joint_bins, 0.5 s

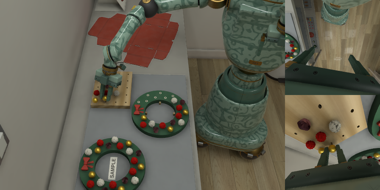R joints 64 73 -66 64 101 -59 16, 542 -631 66, 41 -8 -91, 19 98 0, 24. L joints 132 19 -94 118 149 -99 126, 348 28 311, 0 0 -100, 0 100 0, 110. Torso joints 260. Base. Camera 1392 -209 1105, -65 -19 -74, -28 96 0

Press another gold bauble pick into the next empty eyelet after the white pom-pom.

126 165 126 224 99 116 209 42 128 128 128 128 128 128 128 255 128 128 128 128
